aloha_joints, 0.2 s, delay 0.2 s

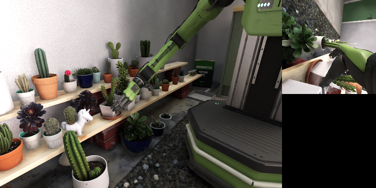R joints -34 52 92 -3 -13, 372 -476 272, 51 -57 -64, 69 72 -8, 96, tips 15 -10 124, 21 102 125, 4 104 125, -13 104 122. Torso joints 224. Camera 751 155 594, -60 -72 -34, -77 64 0
[-0.594, 0.914, 1.610, -0.051, -0.231, 1.00, 0.015, -0.010, 0.124, 0.021, 0.102, 0.125, 0.004, 0.104, 0.125, -0.013, 0.104, 0.122, 0.224]

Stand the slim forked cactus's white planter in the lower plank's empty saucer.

[-0.713, 1.046, 1.924, -0.394, -0.094, 1.00, 0.015, -0.011, 0.124, 0.021, 0.104, 0.125, 0.004, 0.104, 0.125, -0.013, 0.105, 0.121, 0.223]
